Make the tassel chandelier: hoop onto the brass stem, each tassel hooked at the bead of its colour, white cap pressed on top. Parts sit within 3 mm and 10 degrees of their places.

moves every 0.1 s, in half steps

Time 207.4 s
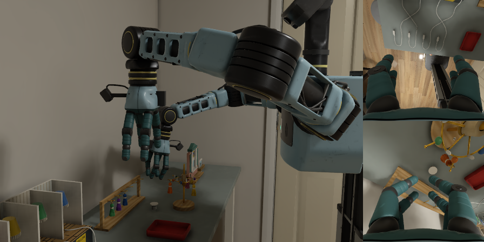C507 R479589577481598493536500407019t519482631i519518631m481518631r481481631e558515610 L482536445500600500514500599112t519566631i519434631m481434631r481566631e533493388

R462538369501586502500
R450542381499584502500
R441542406499574502500
R436538443499556502500
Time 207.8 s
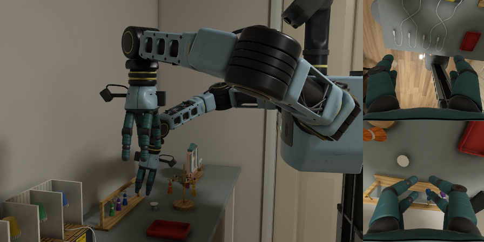C507 R470596557480598503488501401019t519482631i519518631m481518631r481481631e542518596 L482536445500600500514500599112t519566631i519434631m481434631r481566631e533493388

R444530476498534501500
R456524498
R472516506499506502500
hold
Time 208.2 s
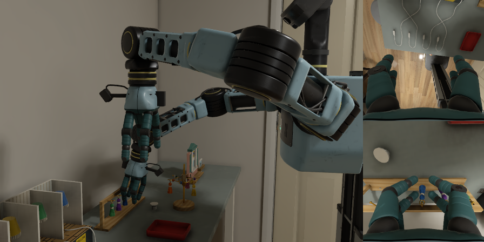C507 R461601553481598506473500404019t519482631i519518631m481518631r481481631e536522586 L482537445500600500514500599112t519566631i519434631m481434631r481566631e533493388

R497502505
hold
R501500502500500500500
hold
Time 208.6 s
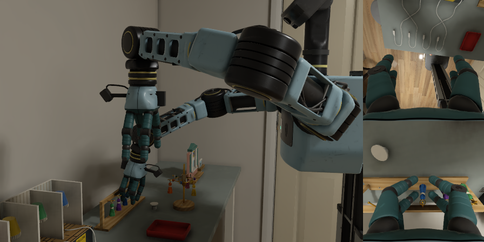C507 R461602554480598506473500404019t519482631i519518631m481518631r481481631e536523586 L482536445500600500514500599112t519566631i519434631m481434631r481566631e533493388

R502498501
Rt500505500i500496500m500495500r500505500
R503498503
Rt500505500i500496500m500495500r500505500
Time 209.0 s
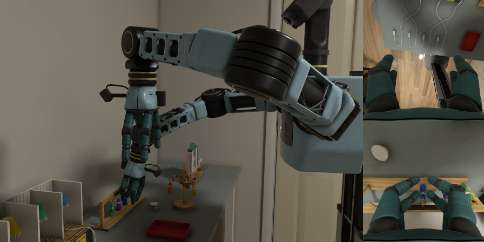C507 R461602554480598506473500404014t519486631i519516631m481515631r481484631e535523586 L482536445500600500514500599112t519566631i519434631m481434631r481566631e533493388

Rt500501500i500499500m500499500r500501500
Rt500504498i500494498m500494498r500506498
Rt500501500i500497500m500498500r500502500
R506496498t500503499i500496499m500496499r500505499
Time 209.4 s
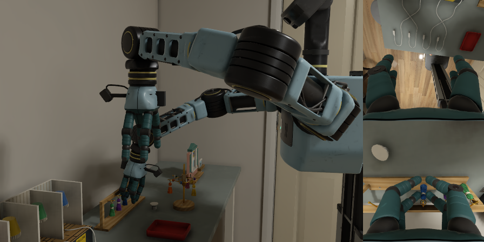C507 R461602554480598506473500404006t519489630i519511630m481512631r481488631e536523586 L482536445500600500514500599112t519566631i519434631m481434631r481566631e533493388

R515490496t500503499i500496499m500495498r500505498
R529486492500504500500t500504499m500494498r500506498
R544488488500512500500t500498501i500501501m500500501r500500501e509480518
R562490485500536500500r500500501
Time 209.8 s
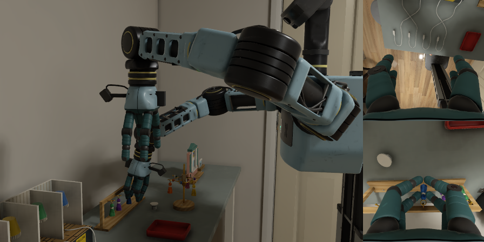C507 R466600553480598507469500405002t519491630i519509630m481512631r481488631e537521589 L482536445500600500514500599112t519566631i519434631m481434631r481566631e533493388

R580492480500566500500
R592490479500594500500i500502501
R596490480499614498500
R596488486499624498500m500499499e504494505
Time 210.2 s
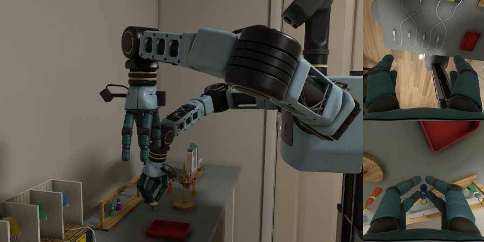C507 R481598549486598516424499435007t519488631i519511631m481512632r481488632e539518592 L482536445500600500514500599112t519566631i519434631m481434631r481566631e533493388

R593486493499628498500r500501499e504498505
R588486503499626498500e507496510
R581486515499618498500m500499499
R567486525499598498500
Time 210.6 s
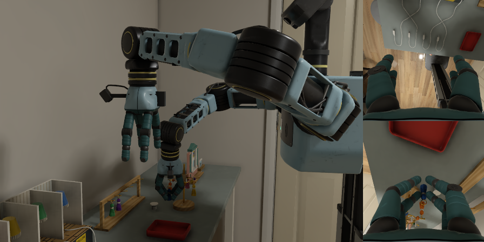C507 R496596550500598520400499502007t519488631i519511631m481512631r481488631e541517595 L482537445500600500514500599112t519566631i519434631m481434631r481566631e533493388

R548488532501572498500
R529492529501544498500
Rm500498500
R506498507r500502499
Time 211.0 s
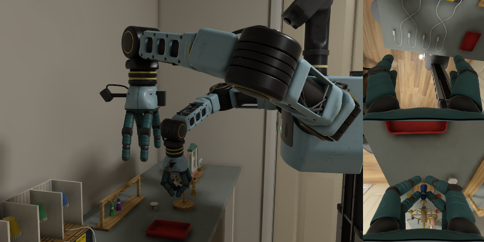C507 R500595554506598520404500528007t519488631i519511631m481512631r481488631e544518599 L482536445500600500514500599112t519566631i519434631m481434631r481566631e533493388

hold
hold
hold
hold
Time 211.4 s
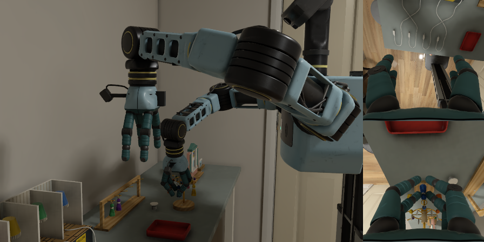C507 R501595554506598520404500528007t519488631i519511631m481512631r481488631e544518599 L482536445500600500514500599112t519566631i519434631m481434631r481566631e533493388

R505500509501500502500m500498499r500501500
R505502517501500504500
R508504523
R508504523r500502500
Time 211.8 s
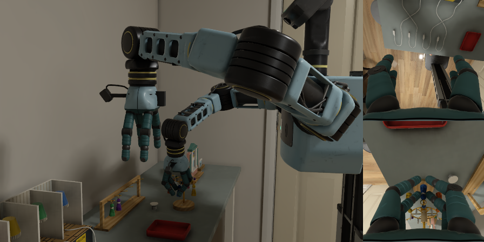C507 R501596557505598521404499528007t519488631i519511631m481511631r481488631e546518600 L482536445500600500514500599112t519566631i519434631m481434631r481566631e533493388

R507506519
R506508515
hold
hold
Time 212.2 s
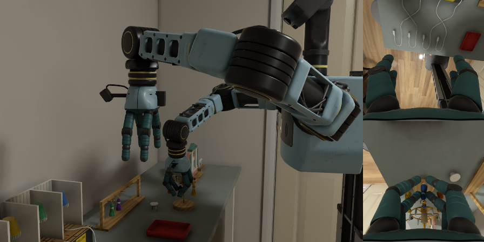C507 R502597559505598521404499528007t519488631i519511631m481512631r481488632e547518602 L482536445500600500514500599112t519566631i519434631m481434631r481566631e533493388

Rr500502499
hold
hold
Rt500494500i500507500m500506499r500495499
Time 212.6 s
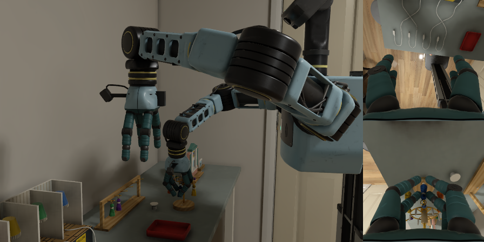C507 R502597559505598521404499528007t519488631i519511631m481512631r481488631e547518602 L482536445500600500514500599112t519566631i519434631m481434631r481566631e533493388

Rm500507499r500493499
Rm500507500r500493499
Rm500503500r500496500
Rt500499500i500501500m500501501
Rr500500501
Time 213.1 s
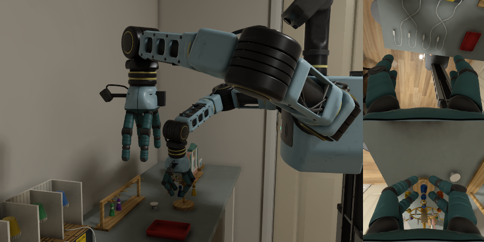C507 R502597559505598521404499528019t519482631i519518631m481518631r481482630e547518602 L482536445500600500514500599112t519566631i519434631m481434631r481566631e533493388

R500496492
R496492478
R485492461500488500500
R472494443500468500500e458498454
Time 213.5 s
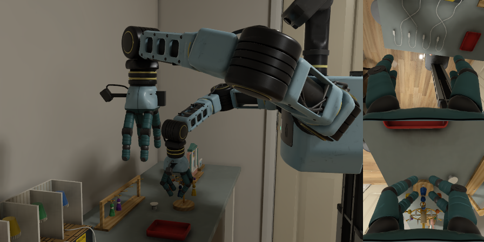C507 R501596556504598521404499527020t519482631i519518631m481518631r481482631e545518600 L482536445500600500514500599112t519566631i519434631m481434631r481566631e533493388

R454498438500440500500e454494446
R436502441500414500500
R426506450500396500500
R420508460500388500500
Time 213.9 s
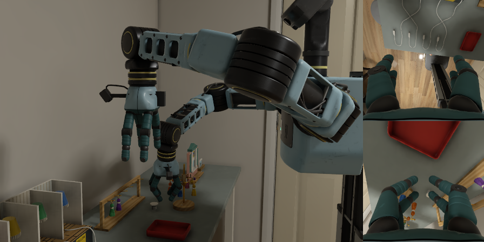C507 R490596546496598521401500483020t519482631i519518631m481518631r481482631e538518591 L482537445500600500514500599112t519566631i519434631m481434631r481566631e533493389

R417508469498386501500e477504463
R415508478498386501500e480502466
R411508485498388501500
R407508493501394502500
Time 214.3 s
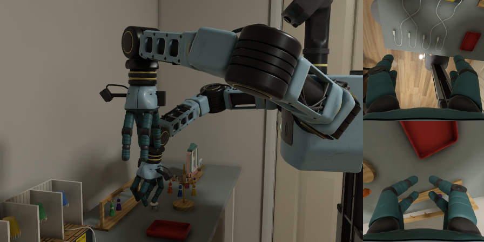C507 R473598541484598512440501420020t519482631i519518631m481518631r481482631e534518585 L482536445500600500514500599112t519566631i519434631m481434631r481566631e533492388

R411508502499412502500
R422510511499438502500
R440514515499466502500
R456516514501484502500
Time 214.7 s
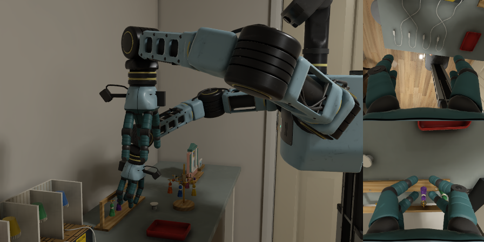C507 R460600542481598506472500404020t519482631i519518631m481518631r481482631e532522579 L482537445500600500514500599112t519566631i519434631m481434631r481566631e533492388

R474514511
R487508506
hold
hold
hold
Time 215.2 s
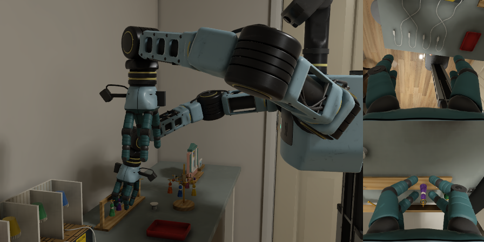C507 R457602542480598506473500404020t519482631i519518631m481518631r481482631e531524576 L482536445500600500514500599112t519566631i519434631m481434631r481566631e533492388

hold
hold
R503500503
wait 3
R502498501t500505500i500495500m500494500r500505500
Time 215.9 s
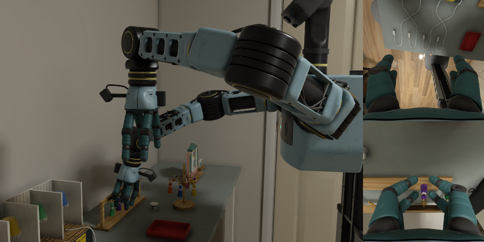C507 R457602543480598506473500404020t519482631i519518631m481518631r481482631e531524577 L482536445500600500514500599112t519566631i519434631m481434631r481566631e533492388

hold
Rt500505500i500495500r500505500
Rt500502499i500497499m500496499r500504499
Rt500505498i500493497m500493497r500507497
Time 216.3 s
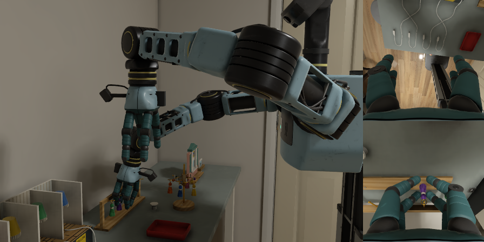C507 R457602543480598506473500404009t519487631i519513631m481512631r481487631e531524577 L482536445500600500514500599112t519566631i519434631m481434631r481566631e533492388

Rt500502499i500497499m500497499r500503499
R504496499t500504499i500494498m500494498r500506498
R512492497
R520488497i500497499
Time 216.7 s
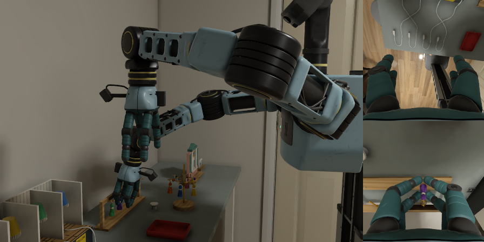C507 R458601542480598506473500404000t519492629i519507629m481510630r481489630e531524577 L482537445500600500514500599112t519566631i519434631m481434631r481566631e533492388

R536486496
R553486496500502500500t500497502i500504502m500501501r500500501
R580488496500504500500e523474552
R604492500500506500500i500504502m500501501r500500501
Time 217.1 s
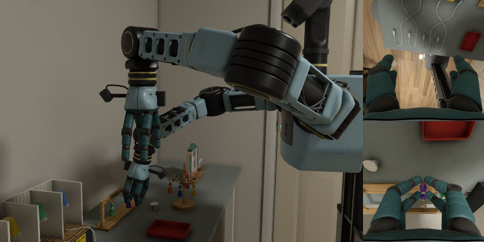C507 R467599541479598506472500404004t519489631i519510630m481512631r481488631e534521583 L482537445500600500514500599112t519566631i519434631m481434631r481566631e533493388

R624492505499508498500
R635494508499508498500
R638494510499508498500e547486564
R640494511499508498500e548484559
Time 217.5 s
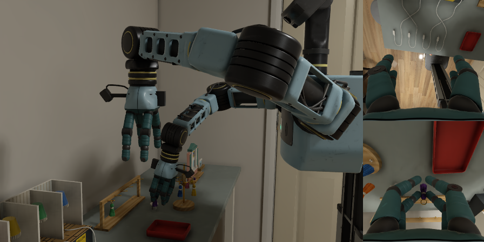C507 R490598542479598507468500405006t519489631i519511631m481512632r481488632e542517596 L482536445500600500514500599112t519566631i519434631m481434631r481566631e533493388

R639496513499508498500
R638498520
R635502531
R631506547499496496500
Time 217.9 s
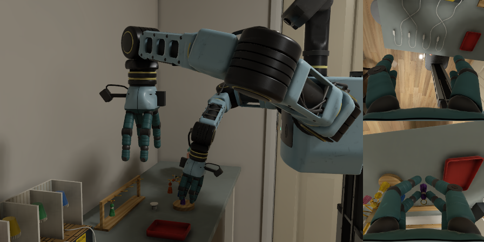C507 R513598546479598507465500406006t519489631i519511631m481512632r481488632e552516606 L482536445500600500514500599112t519566631i519434631m481434631r481566631e533493388

R615512572499484498500
R597516596501472498500
R576514616501460498500
R559506629501450498500
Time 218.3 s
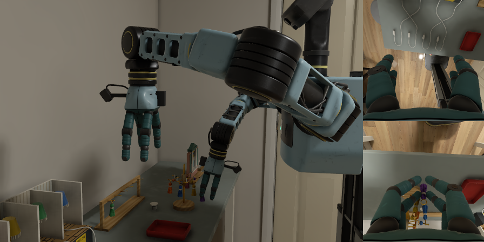C507 R529600563479598503482500402006t519489631i519511631m481512632r481488632e576518618 L482536445500600500514500599112t519566631i519434631m481434631r481566631e533493389

R533490626501440498500
R511476613502436499500
R491470581502444499500
R481474553500458500500
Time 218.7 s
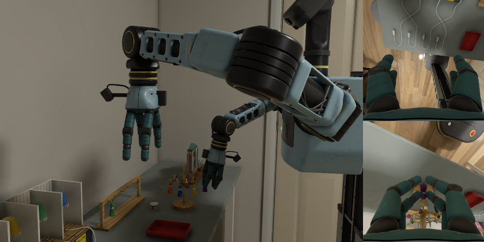C507 R530596580479598496517500401006t519489631i519511631m481512632r481488632e603519620 L482536445500600500514500599112t519566631i519434631m481434631r481566631e533493389

R484482525500476500500
hold
hold
hold
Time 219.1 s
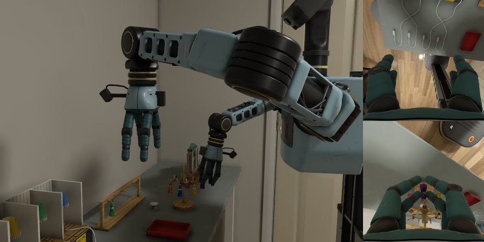C507 R529595583480598494524499403006t519489631i519511631m481512632r481488632e605519620 L482536445500600500514500599112t519566631i519434631m481434631r481566631e533493389

hold
hold
hold
R499500498
R501500498
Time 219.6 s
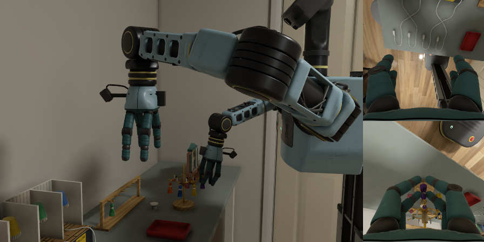C507 R529595583480598495524500403006t519489631i519511631m481512632r481488632e605519620 L482536445500600500514500599112t519566631i519434631m481434631r481566631e533493389

R501500498
hold
hold
R495502495
R486502494
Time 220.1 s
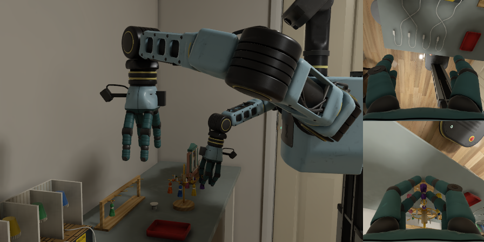C507 R528595582480598495524500403006t519489631i519511631m481512632r481488632e604519620 L482536445500600500514500599112t519566631i519434631m481434631r481566631e533493389

R479504491
R477504492
R482506495
R489506497
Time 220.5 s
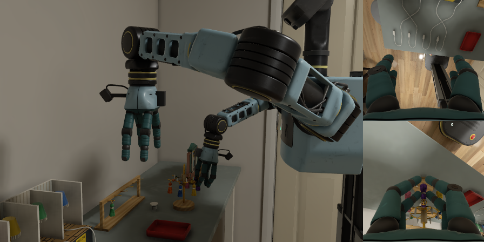C507 R524596581480598495524500403006t519489631i519511631m481512632r481488632e598518621 L482536445500600500514500599112t519566631i519434631m481434631r481566631e533493389

R495506497
R499502498
hold
hold
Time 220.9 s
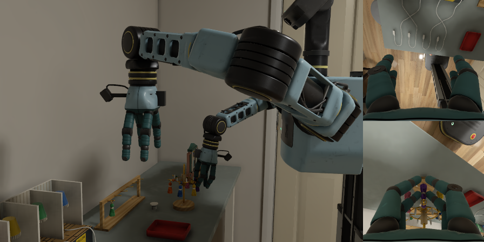C507 R524597581480598495524500403006t519489631i519511631m481512632r481488632e597518621 L482536445500600500514500599112t519566631i519434631m481434631r481566631e533493389

hold
Rt500494499i500506500m500504499r500495499
Rt500493499i500507500m500506499r500494499
Rt500494500
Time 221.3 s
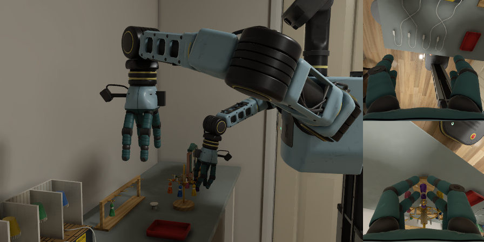C507 R524597581480598495524500403016t519484630i519516631m481516631r481484631e597518621 L482536445500600500514500599112t519566631i519434631m481434631r481566631e533493389

hold
R504498501
R519492503
R533480505500502500500
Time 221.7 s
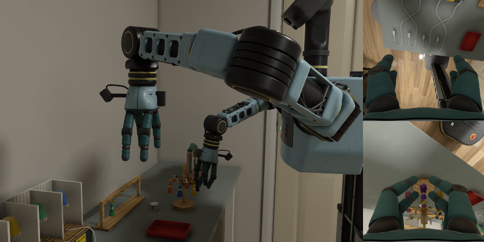C507 R525596581480598495524500403020t519482631i519518631m481518631r481482631e598518621 L482537445500600500514500599112t519566631i519434631m481434631r481566631e533493389

R535448499500510500500
R521418486502518499500
R487410454502524499500
R456426423500528500500
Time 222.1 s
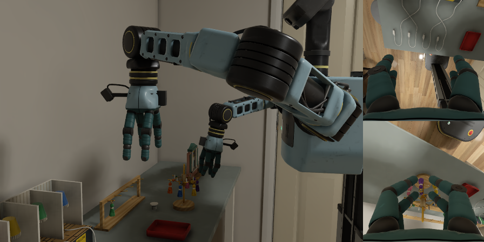C507 R527584577479598497513500401020t519482631i519518631m481518631r481482631e603518621 L483536445500600500514500599112t519566631i519434631m481434631r481566631e533493389

R427454400500528500500
R410480394500526500500e319454476
R401500397500522500500
R397516404500520500500
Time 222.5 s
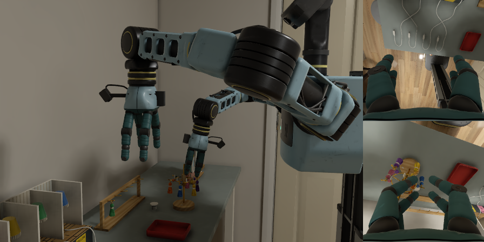C507 R511581560480598501498501400020t519482631i519518631m481518631r481482631e575511618 L482537445500600500514500599112t519566631i519434631m481434631r481566631e533493389

R394526411499518502500
R390534416499516502500
R387538421499516502500
R385542424499516502500
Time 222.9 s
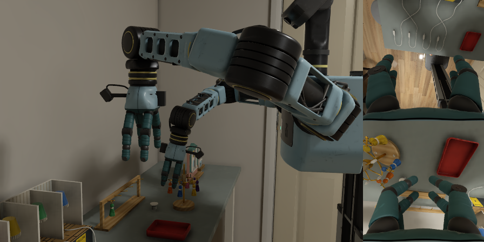C507 R494586548480598503489501401020t519482631i519518631m481518631r481482631e550511605 L482536445500600500514500599112t519566631i519434631m481434631r481566631e533493388

R386544426499516502500e408524399
R385544428499514502500e418530392 Le497500503
R382544435499514504500e429536385
R381542444499514504500e439542378
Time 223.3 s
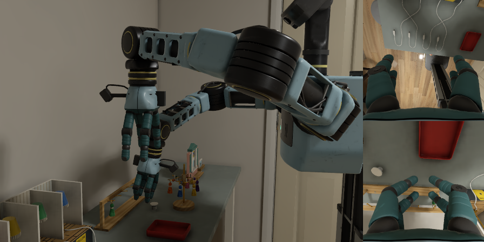C507 R471594534481598505479501402020t519482631i519518631m481518631r481482631e535516586 L482536445500600500514500599112t519566631i519434631m481434631r481566631e533493388

R392540462499514504500
R409536478
R432530494499506504500
R454524505
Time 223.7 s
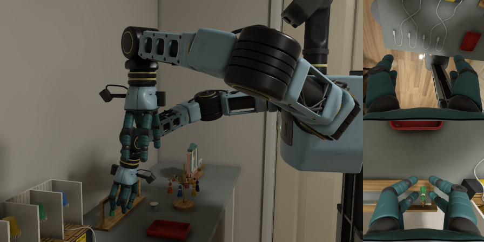C507 R456600529481598506473500404020t519482631i519518631m481518631r481482631e528523568 L482537445500600500514500599112t519566631i519434631m481434631r481566631e533493388

R475514509
hold
hold
hold
hold
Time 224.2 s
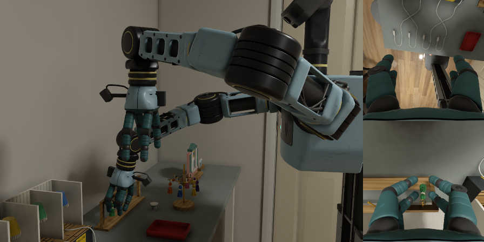C507 R454602530480598506473500404020t519482631i519518631m481518631r481482631e528525565 L482536445500600500514500599112t519566631i519434631m481434631r481566631e533493388

hold
hold
R503498503
R504498505
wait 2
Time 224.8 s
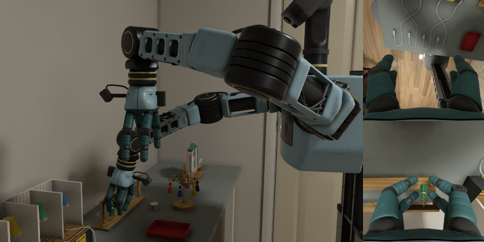C507 R454602531480598506473500404020t519482631i519518631m481518631r481482631e528525565 L482537445500600500514500599112t519566631i519434631m481434631r481566631e533493388

hold
Rt500505500i500495500m500496500r500504500
hold
Rt500505500m500496500r500504500
Rt500503500i500496500m500496500r500504500
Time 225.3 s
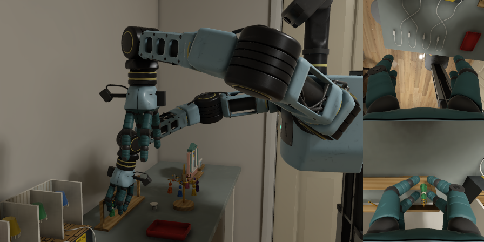C507 R454602531480598506473500404011t519486631i519514631m481515631r481485631e528525565 L482537445500600500514500599112t519566631i519434631m481434631r481566631e533493388

Rt500503499i500496499m500497499r500503499
Rt500505498i500494498m500494498r500506498
R504498501t500502500i500498500m500499500r500502500
R510492499t500503499i500495498m500495498r500505498
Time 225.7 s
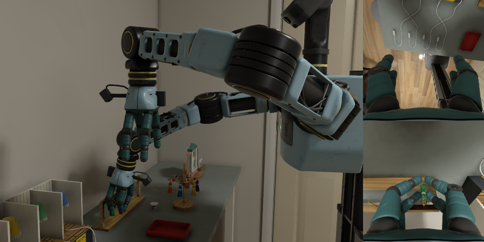C507 R454602531480598506473500404002t519491630i519509630m481512630r481488630e528525565 L482537445500600500514500599112t519566631i519434631m481434631r481566631e533493388

R520488497i500497499
R534486495500506500500t500498501i500503501m500499501r500500501
R546488495500518500500i500504502
R557490503500544500500
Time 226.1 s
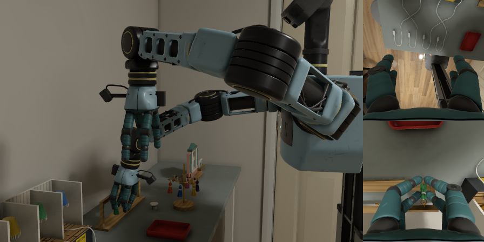C507 R458600530480598506469500405003t519490631i519510630m481512631r481488631e529523569 L482537445500600500514500599112t519566631i519434631m481434631r481566631e533493388

R564492513499572498500e505480526
R562494528499596498500
R551492542499612498500
R540492555500618500500r500502500
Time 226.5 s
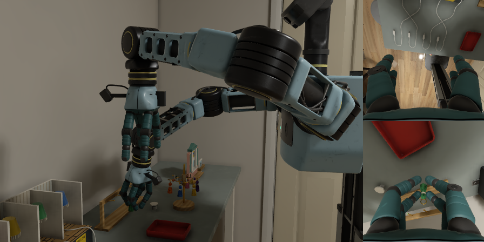C507 R468599533485598515428500431006t519489631i519511631m481512632r481487632e530520575 L482537445500600500514500599112t519566631i519434631m481434631r481566631e533493388

R530490564500622500500m500498500
R526490570500620500500e505500517
R521490575499620498500r500502499e507496519
R518490580501620498500m500498499
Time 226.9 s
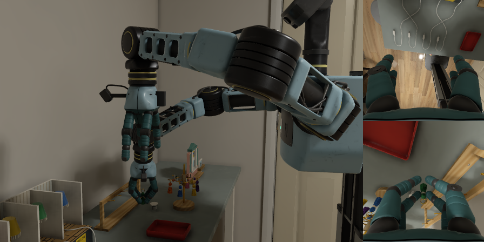C507 R473597545499598521400500496006t519489631i519511631m481512632r481488632e532520579 L482537445500600500514500599112t519566631i519434631m481434631r481566631e533493388

R517488583500620500500
R518490588500622500500
R519492592500620500500r500502499
R520494594502620499500m500498499e521504538
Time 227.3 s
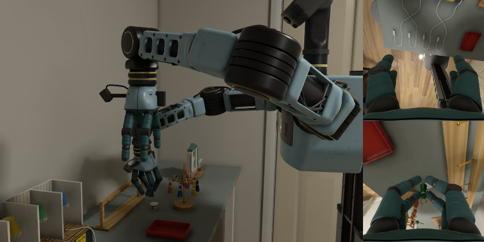C507 R476596560513598515423500564006t519489631i519511631m481512632r481488632e535521585 L482537445500600500514500599112t519566631i519434631m481434631r481566631e533493388

R519494597502620499500e526498541
R519496598502620499500r500502499
R521498598500620500500m500498499
R527502596500620500500
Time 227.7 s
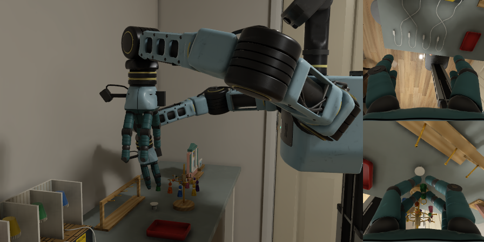C507 R479595576521598503484500599006t519489631i519511631m481512631r481488631e540521593 L482536445500600500514500599112t519566631i519434631m481434631r481566631e533493388

R532502593500618500500r500502499
R543500579500614500500m500498499e556496559
R551498565500606500500
R551494540502584499500
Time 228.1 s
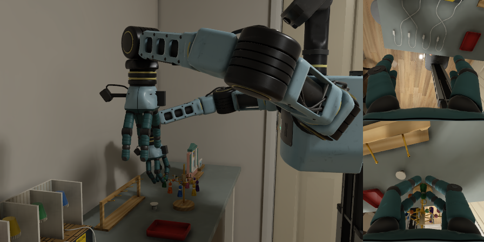C507 R485595590517598489551500586006t519489631i519511631m481512631r481488631e550521604 L482536445500600500514500599112t519566631i519434631m481434631r481566631e533493388

R543494521500560500500r500503499
R529494507499532498500
hold
hold
